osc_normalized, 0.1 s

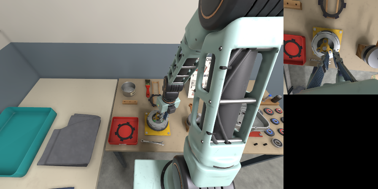R 345 20 119, 0 0 -100, 36 -93 0, 16. Base. Camera -4 137 753, 63 1 -77, 2 -100 0

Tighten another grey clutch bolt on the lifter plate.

[0.008, -0.007, 0.000, 0.001, 0.000, 0.353, 0.76, 0.000, 0.000, 0.000]
